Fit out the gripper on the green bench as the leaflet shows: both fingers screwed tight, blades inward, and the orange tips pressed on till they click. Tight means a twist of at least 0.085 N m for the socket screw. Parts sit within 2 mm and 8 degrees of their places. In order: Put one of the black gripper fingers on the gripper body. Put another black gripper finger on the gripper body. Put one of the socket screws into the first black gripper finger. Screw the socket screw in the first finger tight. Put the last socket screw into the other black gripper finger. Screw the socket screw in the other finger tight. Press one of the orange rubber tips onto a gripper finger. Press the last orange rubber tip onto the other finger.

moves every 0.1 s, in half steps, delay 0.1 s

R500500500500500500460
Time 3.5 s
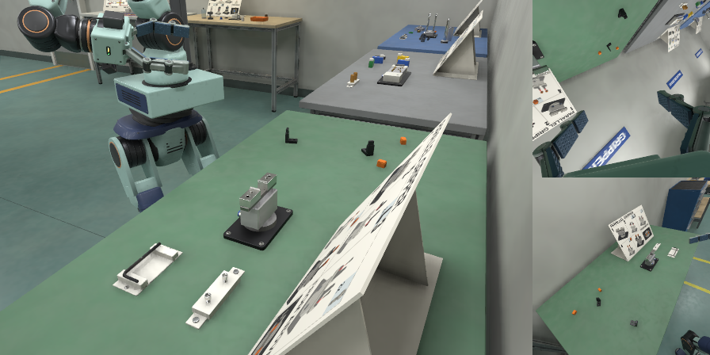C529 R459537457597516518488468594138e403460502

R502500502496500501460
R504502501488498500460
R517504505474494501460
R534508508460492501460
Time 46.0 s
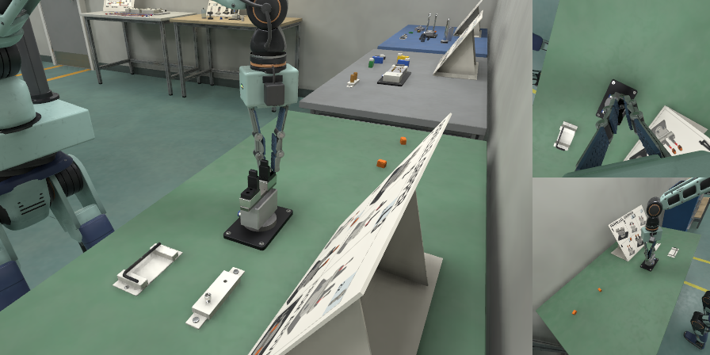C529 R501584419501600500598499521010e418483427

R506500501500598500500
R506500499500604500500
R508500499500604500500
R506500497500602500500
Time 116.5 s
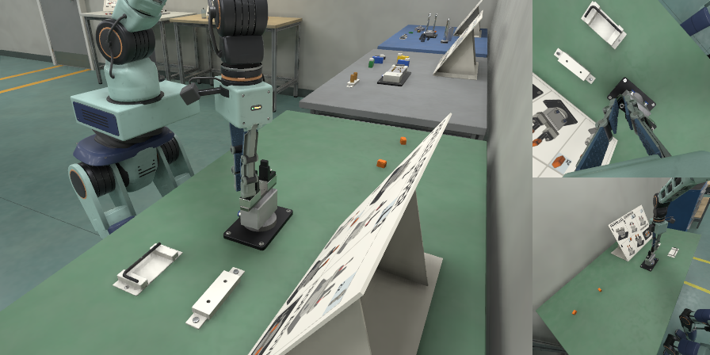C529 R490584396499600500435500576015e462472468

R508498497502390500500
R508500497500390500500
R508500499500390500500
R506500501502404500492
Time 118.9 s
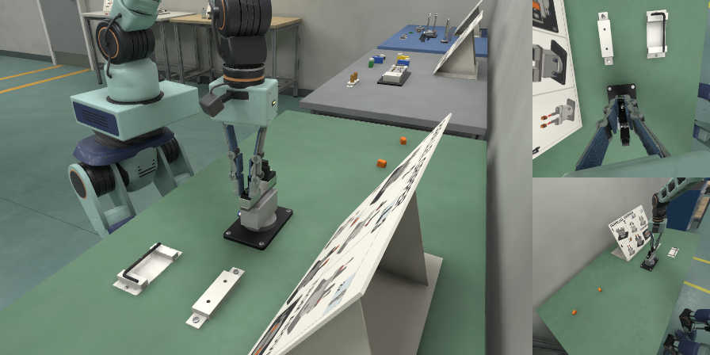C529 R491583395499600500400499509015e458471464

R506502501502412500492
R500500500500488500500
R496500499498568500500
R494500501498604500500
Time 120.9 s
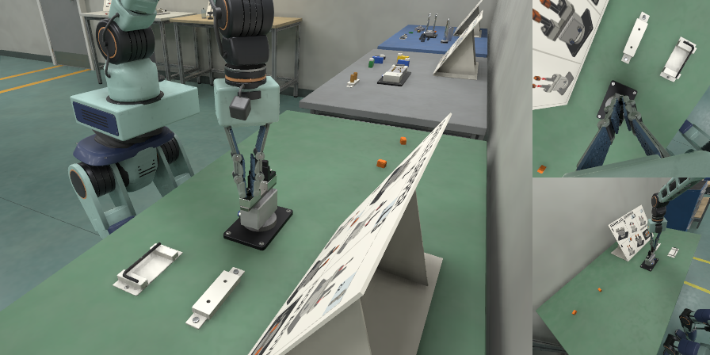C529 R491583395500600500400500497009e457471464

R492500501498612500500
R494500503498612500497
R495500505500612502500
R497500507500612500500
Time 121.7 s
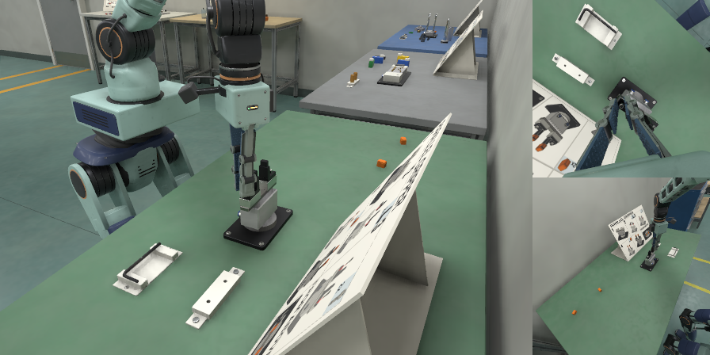C529 R490584396500600500444500583015e463472469

R505500495502388500500
R508500497502390500500e481496483
R508500497500390500500e483496485
R508500499500390500500e479494483
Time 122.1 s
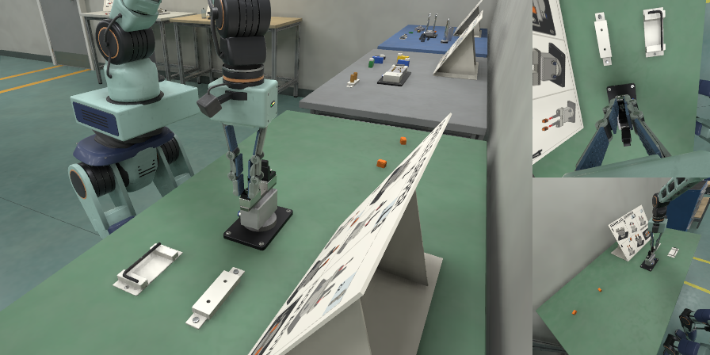C529 R491584395499600500401499513015e459471465

R506500499502404500492e481496485
R500500500502478500500
R496500501500560500500
R494500501498596500500
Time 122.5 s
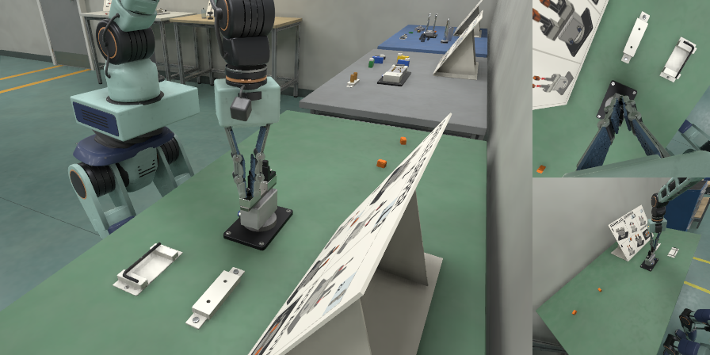C529 R491584395499600500400499494009e458471464

R494500501498606500500
R494500503498604500497
R495500505500604500500
R497500505500602500500
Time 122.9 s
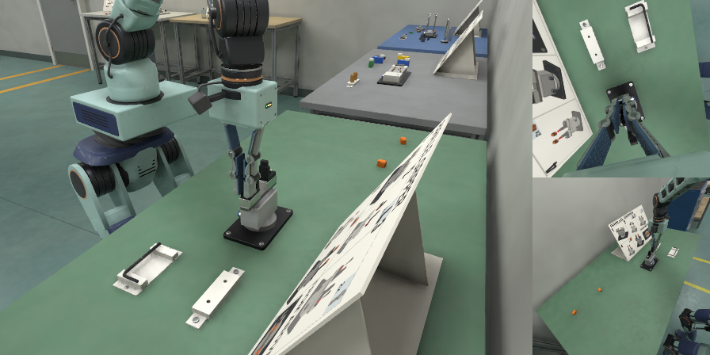C529 R490584395500600500426500567008e462472468

R497500507498596500500
R499500504498558500500
R500500502500522500500
R502500500
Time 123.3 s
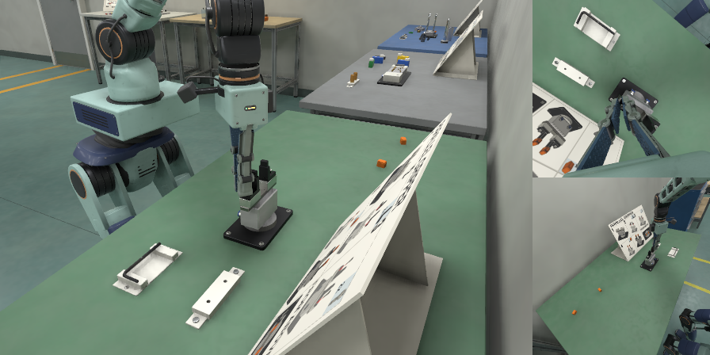C529 R489584396500600500464500593008e465473470

hold
R502500500500490500507
R504500497500454500500
R505500495500416500500
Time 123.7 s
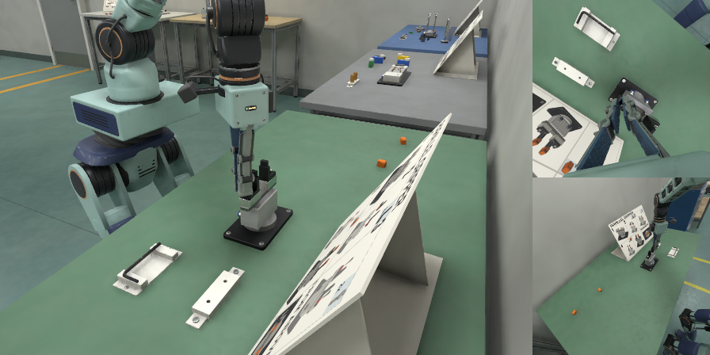C529 R490583396500600500451500587015e464473470

R503502493502402500500
R503500495502396500500
R506498497500398500500
R508498497500396500500
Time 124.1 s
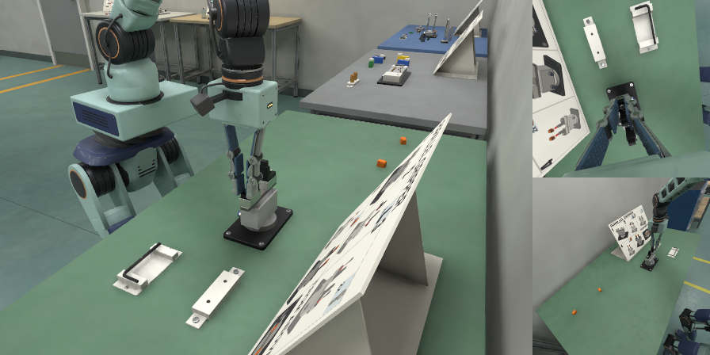C529 R491584395500600500404500528015e459471465

R508500499502398500500
R506500499502410500492e488498488
R500500500500486500500
R496500501498568500500
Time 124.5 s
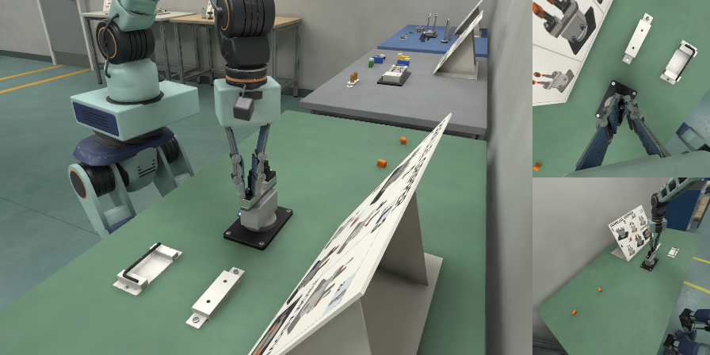C529 R492583395500600500402500480010e457471463

R492502501498604500500
R492500503500610500500
R495502505500610500497
R495502505498612500500
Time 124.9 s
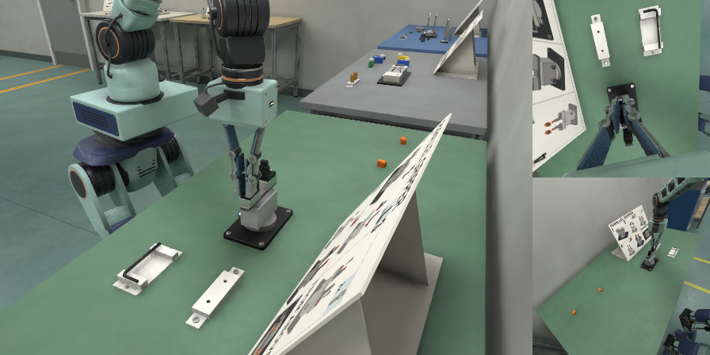C529 R490583395500600500418500557008e461472467

R497500507498610500500
R499500506500596500507
R502500502500518500500
R503502495500432502500
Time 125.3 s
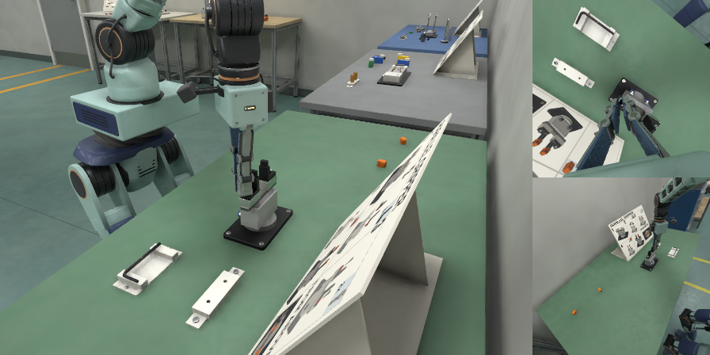C529 R490583396500600500459500591015e464473470

R503500491500394502500
R505500495502390500500
R508498497502390500500
R508500497500390500500
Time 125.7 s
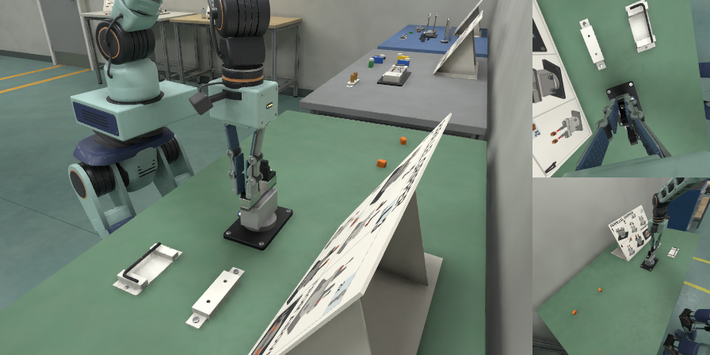C529 R491584395499600500406499533015e459471465

R508500499500388500500e481496487
R506500501502406500492e486496488
R500500502502484500500
R494500499500566500500
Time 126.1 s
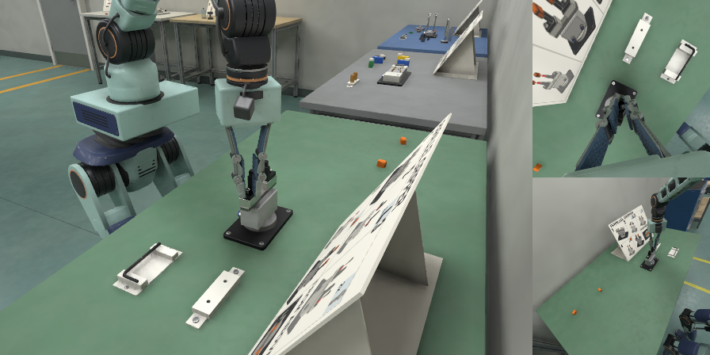C529 R492583395499600500402499479010e457471463

R492500501498604500500
R492500501498610500500
R494500503500610500497
R495500505500612500500
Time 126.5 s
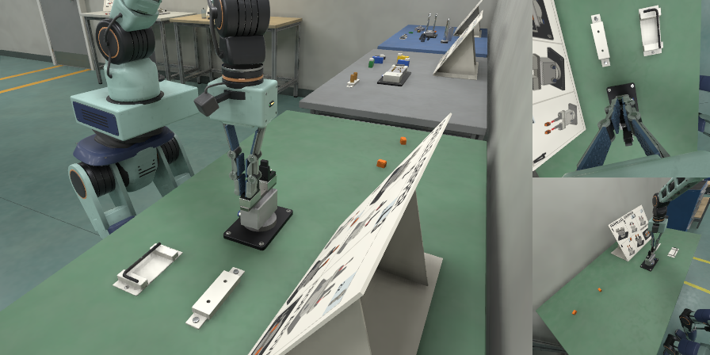C529 R490583395500600500417500556008e461472467

R497500507498612500500
R497500507498594502507
R500500502500516502500
R503502495500434500500
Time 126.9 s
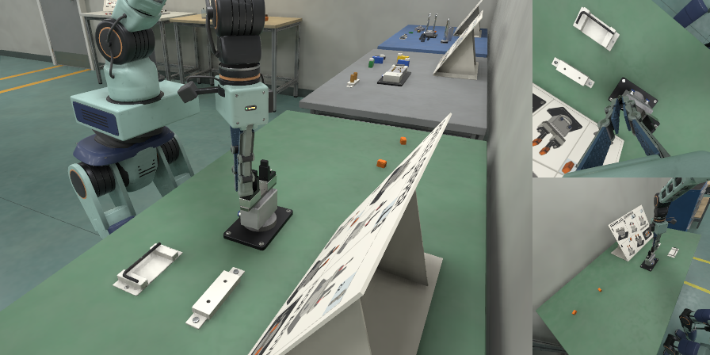C529 R490584396500600500459500591015e464473470

R503500491500396500500
R505500495500390500500e481496483
R508500497502388500500
R508500497502390500500
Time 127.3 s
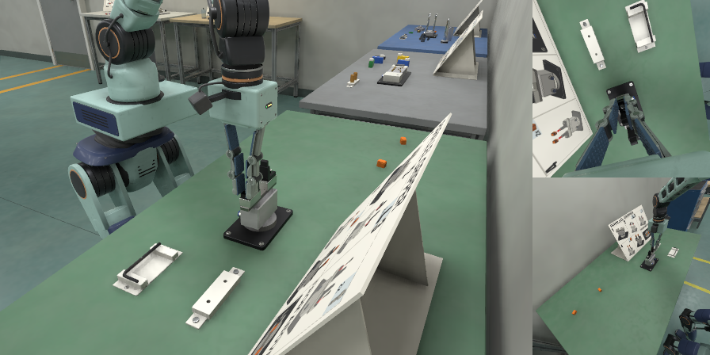C529 R491584395500600500405500532015e460472466

R506498497500392500500
R506500501500404500492
R502500502500480500500
R496500499500558500500
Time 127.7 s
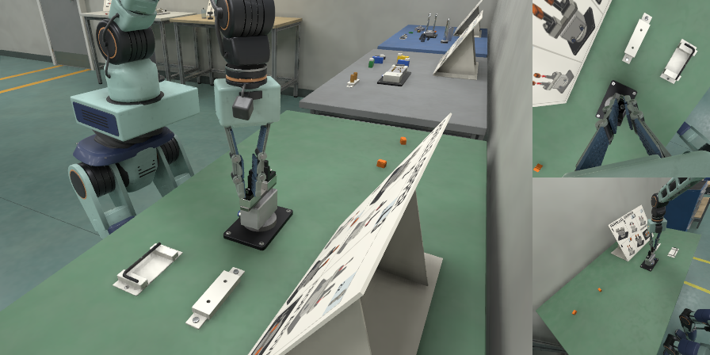C529 R492584395500600500402499479010e456471463

R494500501500596500500
R492500503500604500500
R494500503498604500497
R495500505498606500500
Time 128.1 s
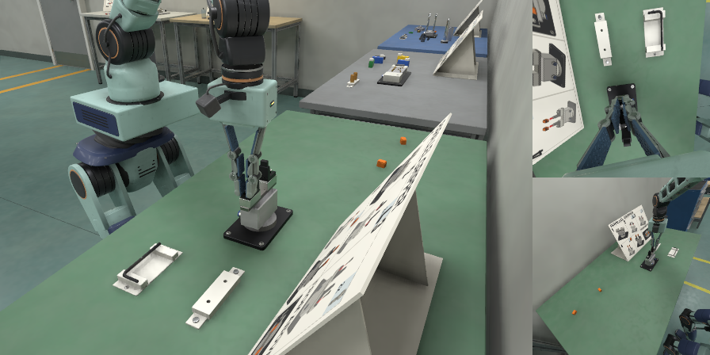C529 R490584395500600500414500551008e460472466

R497500507500604500500
R499500506500594500500
R501500504500558502500
hold
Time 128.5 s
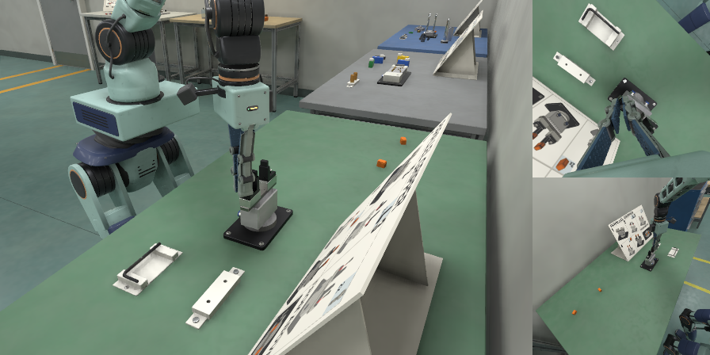C529 R489584396500600500463500593008e464473470

R502500500500502500500
hold
R502500500500492500507
R506500499500458500500e497498496
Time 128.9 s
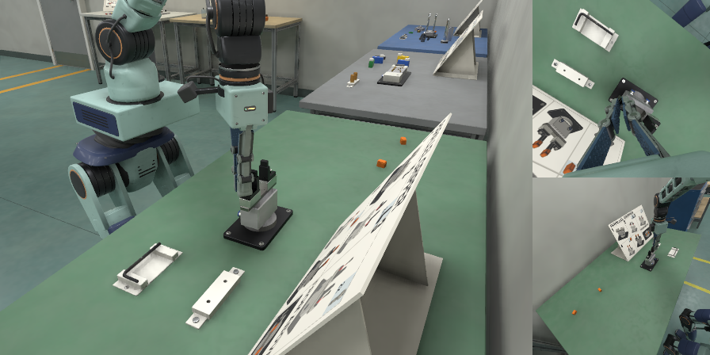C529 R489583396499600500463500593009e464473470

R506500497500422500500
R506500497500406500500
R504500499502404500500
R504500499502410500500
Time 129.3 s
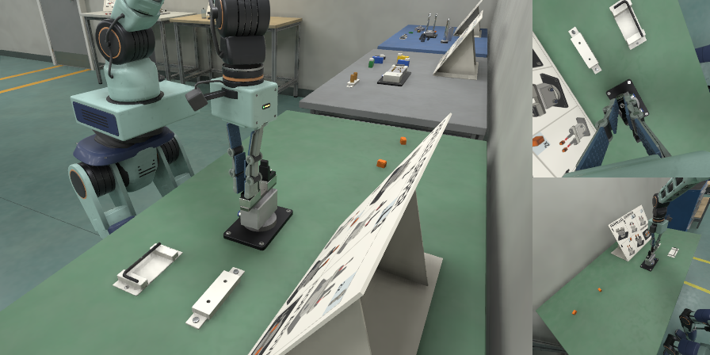C529 R491584396499600500414499551015e461472467

R504500497500418500500
R504500499500422500500
R502500502502434500485
R500498500502480500500
